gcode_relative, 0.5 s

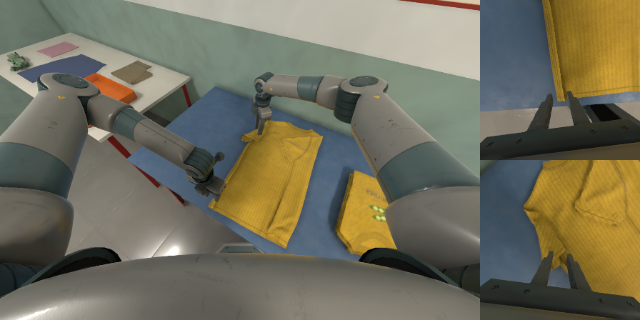R 738 -98 89, -1 1 -100, -96 -27 0, 34. L 375 116 70, 1 0 -100, -45 -89 0, 37. Base. Head 0 56. Camera 128 1 712, 56 0 -83, 0 -100 0

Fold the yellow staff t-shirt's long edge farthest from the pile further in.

T1 G91 G1 X-5.8 Y-0.4 Z-29.4 A-0.5 B-0.4 C0.5 S34.1
T2 G91 G1 X-9.4 Y2.0 Z-22.9 A0.0 B0.1 C0.5 S36.8
M100 (base) 0.0 0.2 0.0
